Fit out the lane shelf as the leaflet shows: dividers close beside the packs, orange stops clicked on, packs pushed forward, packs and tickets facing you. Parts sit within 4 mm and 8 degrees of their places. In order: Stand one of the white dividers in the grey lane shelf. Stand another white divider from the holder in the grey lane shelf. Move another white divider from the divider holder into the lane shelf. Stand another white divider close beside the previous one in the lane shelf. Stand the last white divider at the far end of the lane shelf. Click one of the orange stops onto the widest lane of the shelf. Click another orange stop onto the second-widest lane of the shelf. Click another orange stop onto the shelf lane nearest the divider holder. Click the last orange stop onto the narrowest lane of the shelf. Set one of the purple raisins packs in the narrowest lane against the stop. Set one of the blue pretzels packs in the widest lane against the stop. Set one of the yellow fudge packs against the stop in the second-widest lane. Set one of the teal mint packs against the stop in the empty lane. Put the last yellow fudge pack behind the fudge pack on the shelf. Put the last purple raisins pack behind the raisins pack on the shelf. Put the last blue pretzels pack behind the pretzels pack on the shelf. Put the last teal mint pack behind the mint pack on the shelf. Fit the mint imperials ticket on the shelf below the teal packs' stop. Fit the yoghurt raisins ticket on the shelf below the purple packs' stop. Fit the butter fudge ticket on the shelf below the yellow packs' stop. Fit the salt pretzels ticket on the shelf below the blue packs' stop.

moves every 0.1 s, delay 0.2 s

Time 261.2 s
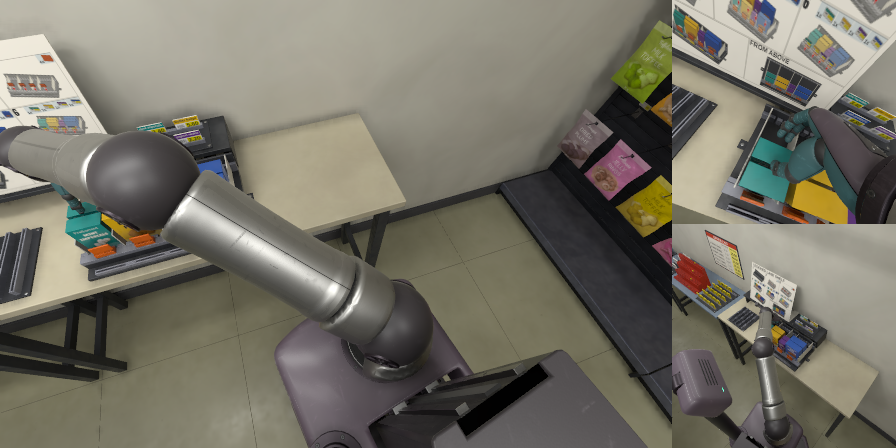C559 R359648354480595477471517594038t514520625i524573626m506573625r490542557l478541552e455566301

Rt501500500
Rr500500504l501500502
Rl501500502
Rr500500502
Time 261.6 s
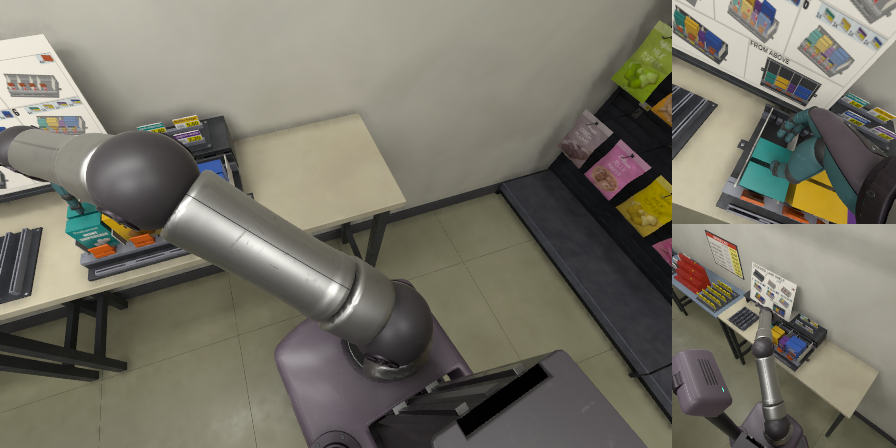C559 R359648354480595477471517594038t515520625i524573626m506573625r490541563l478539557e455566301

R502498499l500500502
Rr500500501
hold
R502499500
hold
R502498500t500507500i500493500m500494500
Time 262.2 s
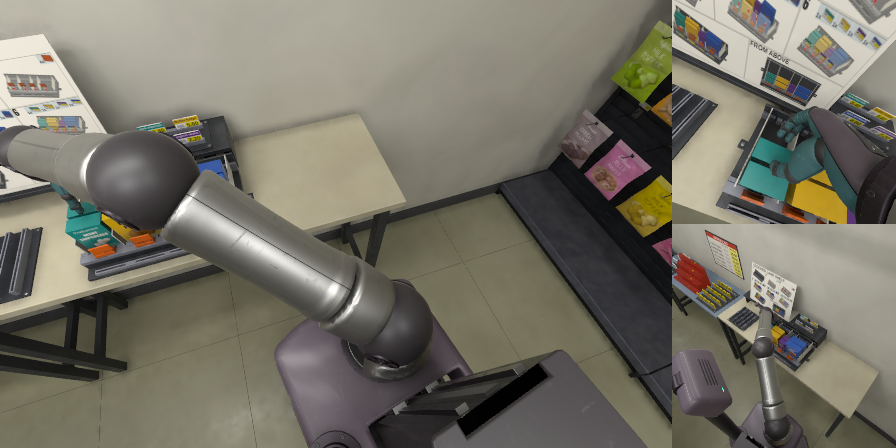C559 R359648354480595477471517594038t515520625i524573626m506573625r490540566l478539559e455566301

R504490500t500513500i500488500m500488500
R508482502501500500500t500510500i500491500m500491500
R522478508504500499500t500508498i499495499m500496499r500500499
R537481515507500498500t500503500i500497500m500497500r499500500
R550485520510500497500t500507498i499494499m500496499r500500499l500500499
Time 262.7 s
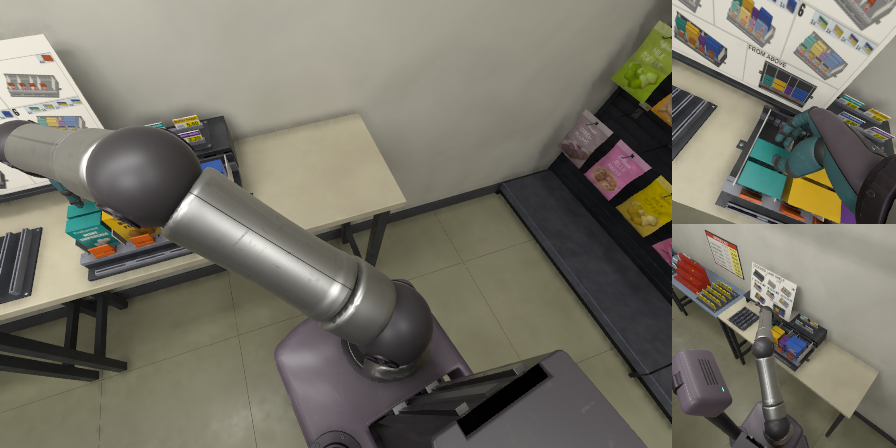C559 R360645354480595478471516594018t515531625i524563626m506563625r490540566l478539559e456565301

R556490525512500496500t501516495i499490497m500491497r500500497l501500497
R554492532513499496500t500503499i500498499m500498499r501500500l501500500
R548493540514499496500t499495502i501504501m500502501r500500501
R533493550514499496500i501506502l500500502
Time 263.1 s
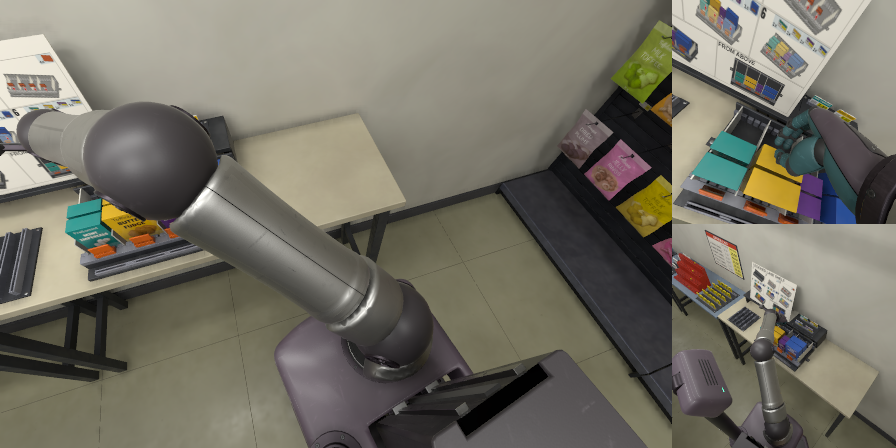C559 R376640362484598489472506596000t516542621i523555624m506557623r490540564l479539558e463555297

R518494556513500496500
R502494561512500497500
R492495562511500498500
R486495562511500498500
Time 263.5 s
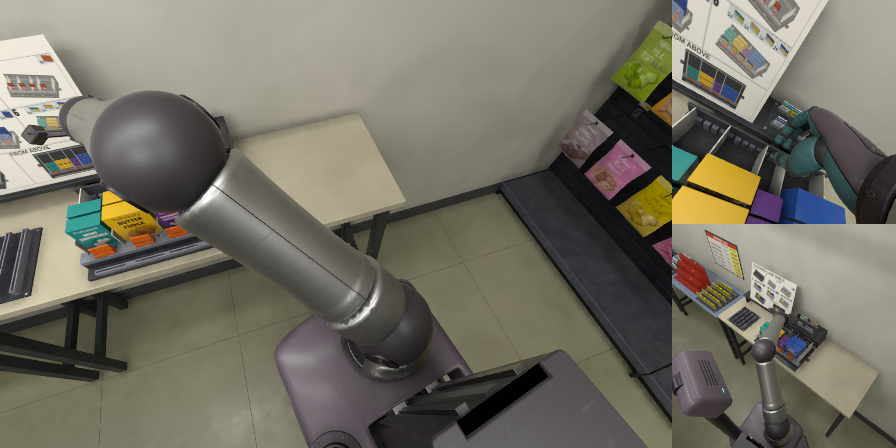C559 R387638380488599505471492595012t515534624i524560625m506560625r490540566l479539559e466553298

R484495561510500498500
R485499556509499498500
R487505549508499499500
R492512533506500500500
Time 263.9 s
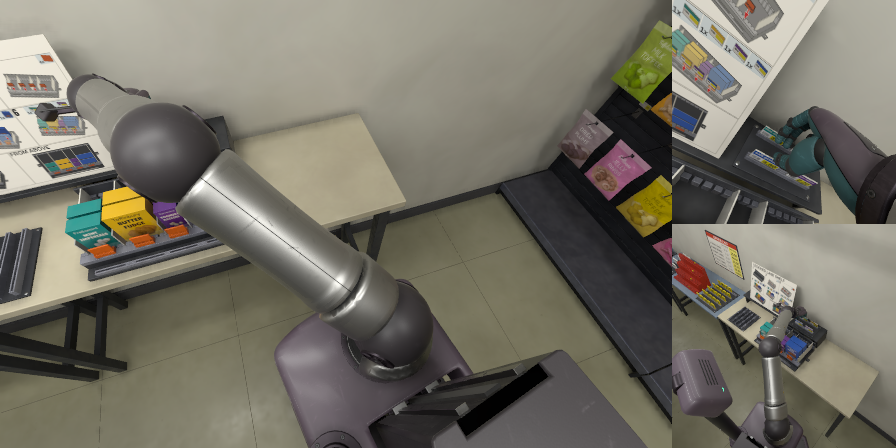C559 R382637402492598517470482594012t515533624i524560625m506560625r490540566l479539559e460563308

R496516517
R499512506
hold
R501501500
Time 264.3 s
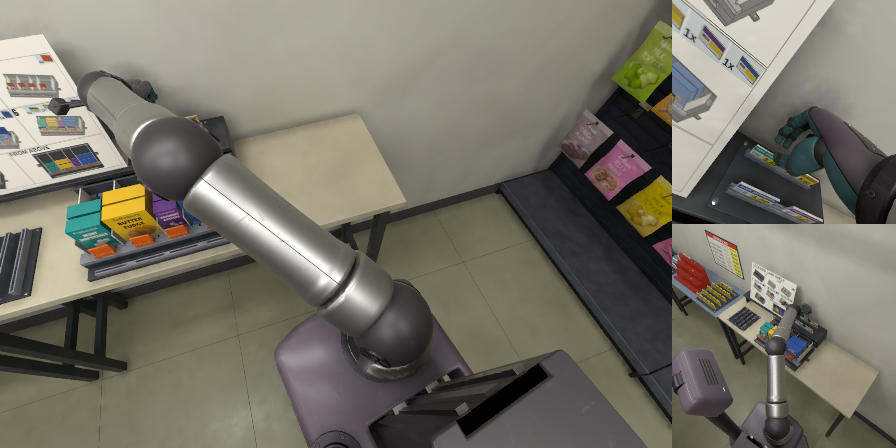C559 R379641413492597523470476592012t515533624i524560625m506560625r490540566l479539559e456574316

hold
hold
hold
R502506499
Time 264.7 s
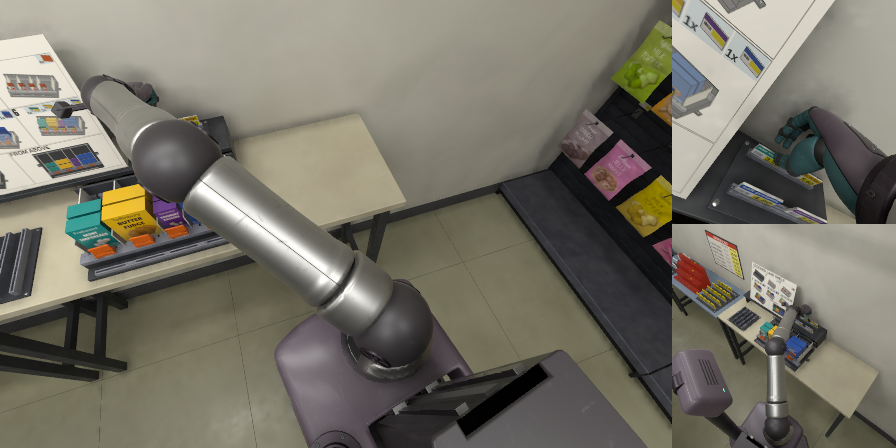C559 R379642413492597523470476592012t515533624i524560625m506560625r490540566l479539559e455576316

R502514499
R502519499
R502519499t500506500i500495500m500496500
R502513500
Ri500494500m500496500
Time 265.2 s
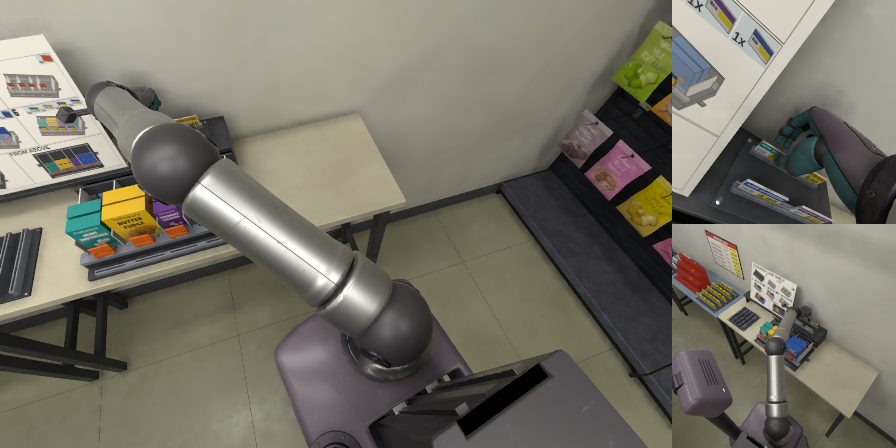C559 R379646413492597523470476592012t515533624i524560625m506560625r490540566l479539559e454577316

R501502500t500505500i500494500m500496500
Rt500505500i500494500m500496500
Rt500500499i499499499m500495500
R502500499t501505498i499496498m500499499
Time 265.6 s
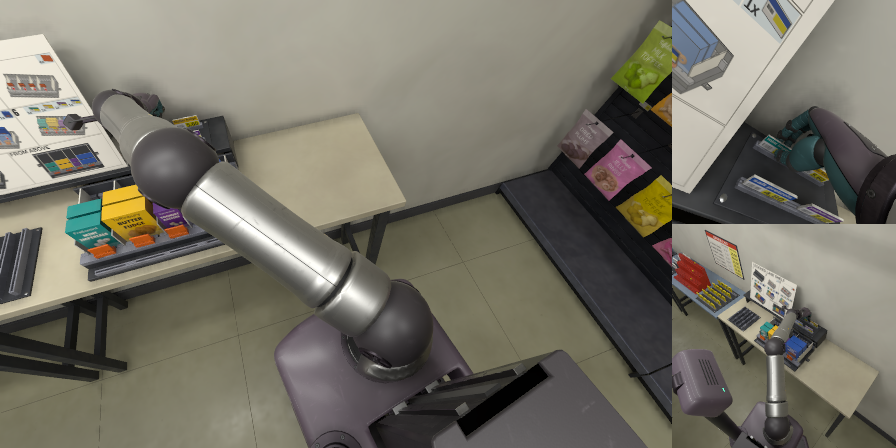C559 R379650413492597523470476592002t515539625i524555626m506556625r490540566l479539559e453579316

Rt501510497i498495498m500498499r500500499l500500499
Rt502514496i498493498m500497498r500500497l500500497
Rt502514496m500495498l501500497
Ri498492497m499495497r500500497
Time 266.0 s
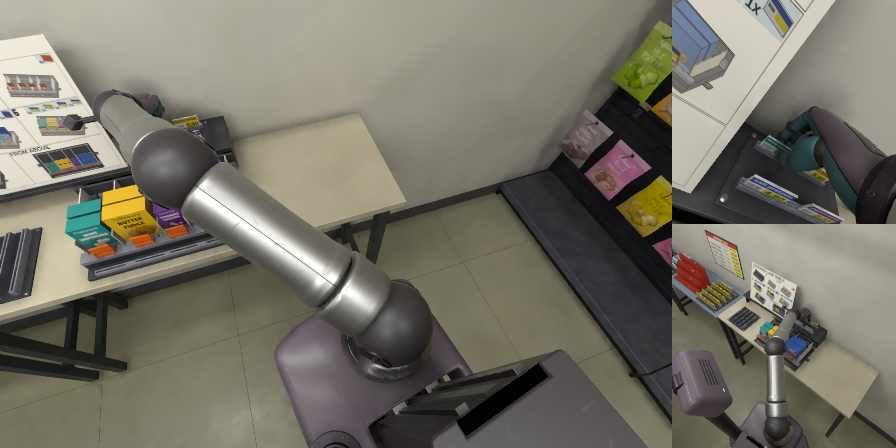C559 R379650413492597523470476592000t514539625i524554626m506554625r490540566l479539559e453579316

Rr500500497l501501498
R501498500l501500498
R501491500
R501481500r500500497l500500498
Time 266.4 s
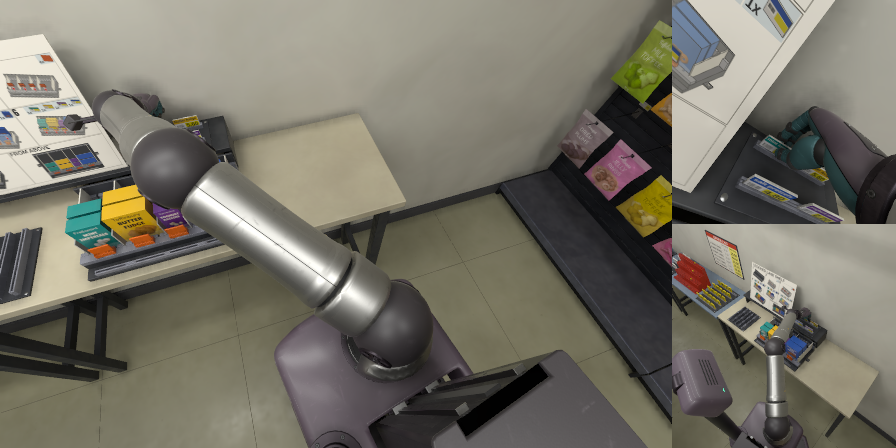C559 R379650413492597523470476592000t515541625i524554626m506555625r490540562l479540556e453579316

R502469499
R503462497
R507462484501499500500r500501498l500501498
R511466467
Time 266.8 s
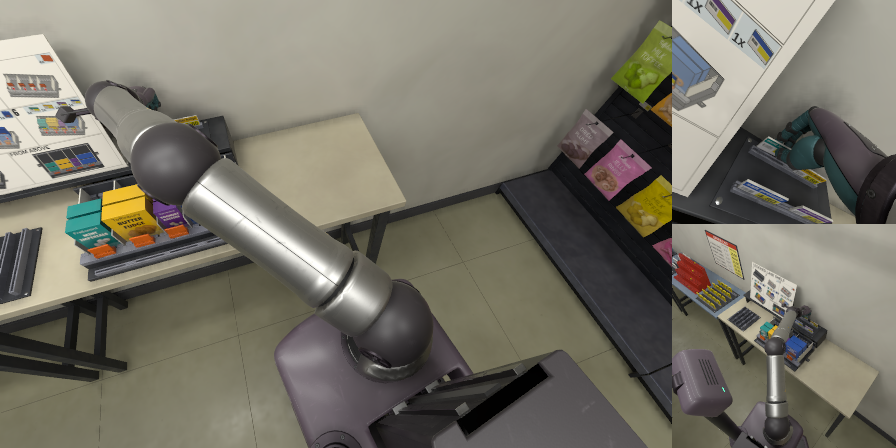C559 R379643413492597523470476592000t514541625i524553626m506555625r490540559l479540553e454577316

R516478449e511459457
R519490438501500500500r499501499l500501499e510462448
R522500434502500500500e509468443
R522504433
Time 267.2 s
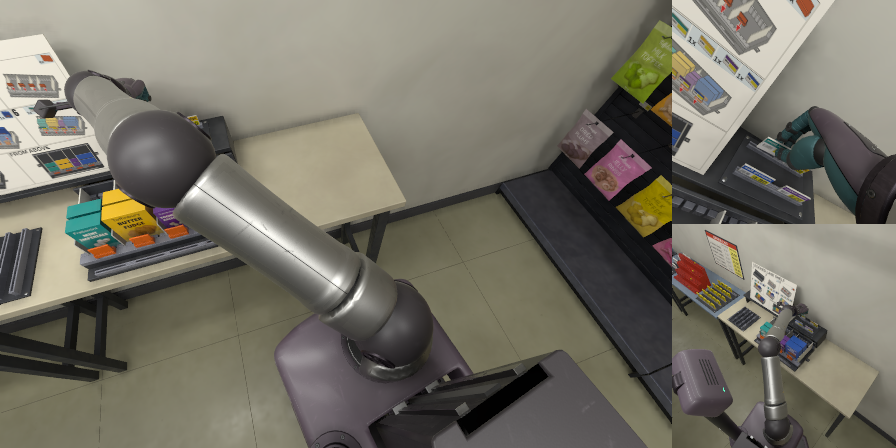C559 R382633402492597524469475592000t514541625i524553626m506555625r490541557l479541552e458565307

R522504432r500501499
R521504432501501500500
R516504431502501501500
R509504431
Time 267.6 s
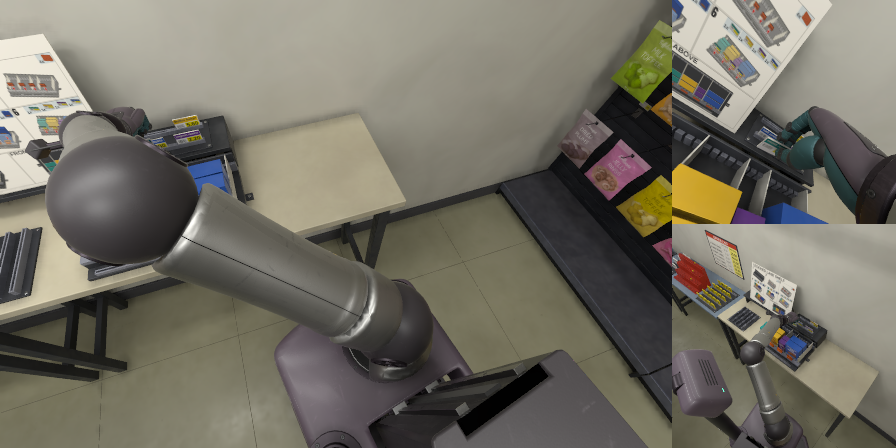C559 R389634379491596526469473591000t514541625i524553626m506555625r490542556l478542551e462555287

R499504431502500500500
R488504432502500500500
R476505436502500500500
R467506439502500501500
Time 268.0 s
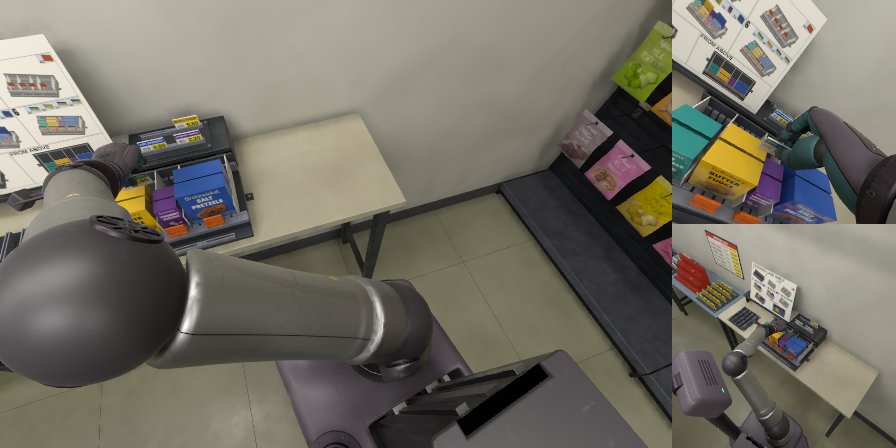C559 R391636355490595528470470591000t514541625i524553626m506555625r490542556l478542551e465552267

R460509444502500501500
R458514447502500501500
R461527455502500500500
R468540464502500500500
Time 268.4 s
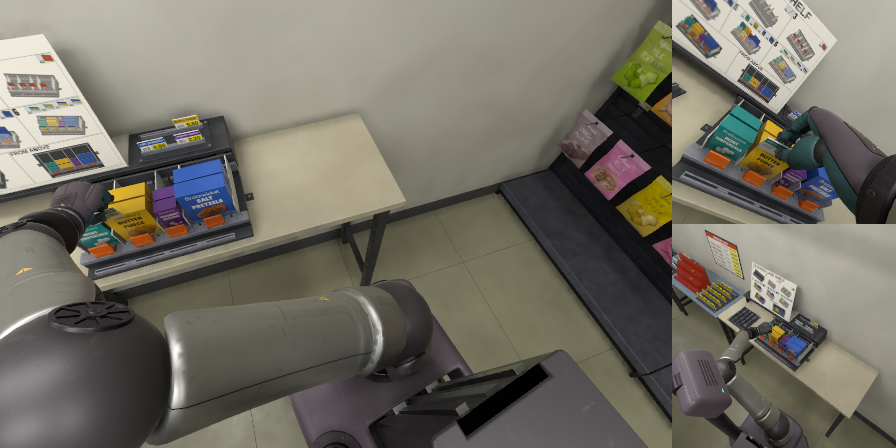C559 R380638335489595531470468590000t514541625i524553626m506555625r490542556l478542551e464557254

R480552476
R490554487
R497546495
R500534499
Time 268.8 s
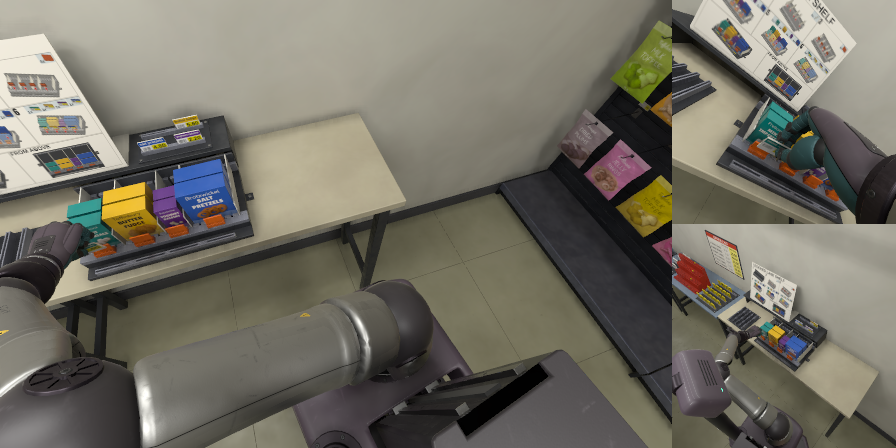C559 R369652323490594533470466589000t514541625i524553626m506555625r490542556l478542551e456569248

R501519500
hold
hold
Rt501512495m500494497r500501500
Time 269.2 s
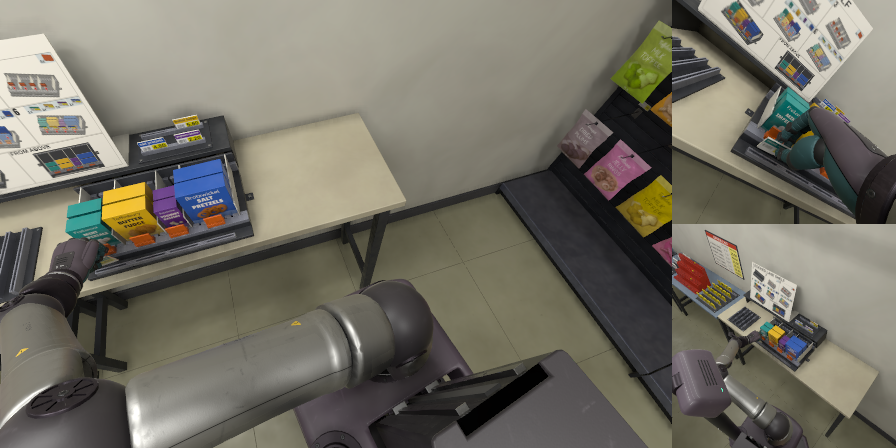C559 R369664323489594533470466589000t514541625i524553626m506555625r490542556l478542551e452578245

hold
hold
R501503501500502501500
R500507502499504502500
R500511503499505503500
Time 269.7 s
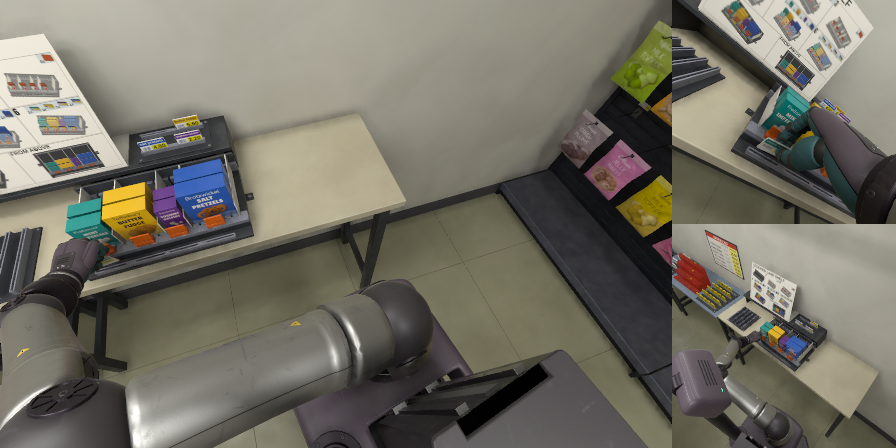C559 R369664323489594533470466589000t514540624i524553626m506555625r490543556l478542551e451578245

R500512503499505503500
R501512502
R501510501500502501500
R501509501
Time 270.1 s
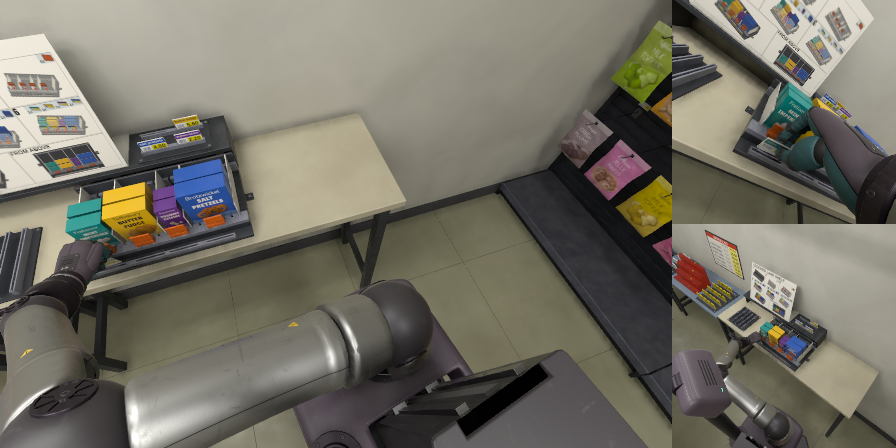C559 R368667323488594532475466591000t514540624i524553626m506555625r490543556l478542551e450582245

R501508502
R500509503
R500507504
R500505503
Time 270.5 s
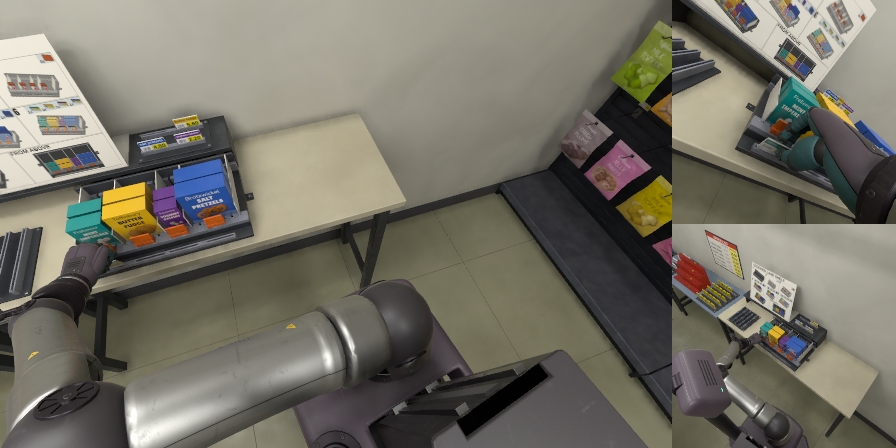C559 R368671324488594532477466591000t514540624i524553626m506555625r490543556l478542551e448585245

hold
hold
hold
hold
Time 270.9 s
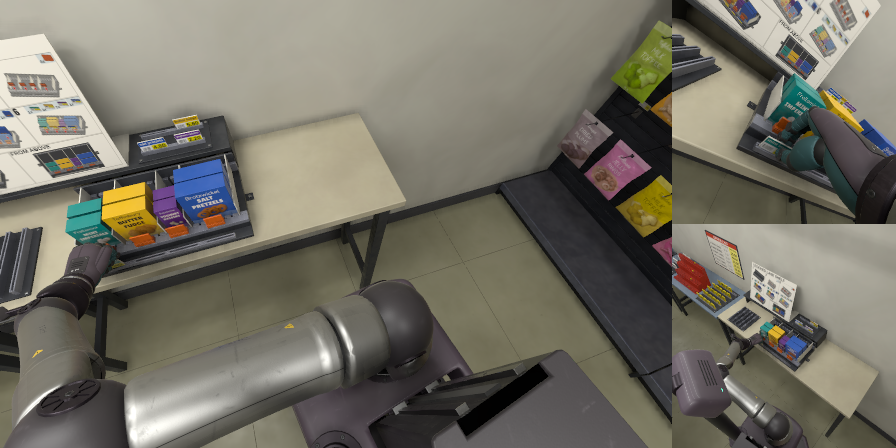C559 R368673325488594532477466591000t514540624i524553626m506555625r490543556l478542551e447586246

R502499499t501506498i499497499m500497499
R502498498t500499500i500499500m500499500
R502497497t500498500i500502500m500502500
R502496497t500496500i500505500m500504499
Rt500494500i500509499m500506499r500499502l500499501
R502497498t501495500i500508499m500506499r500500504l501497503
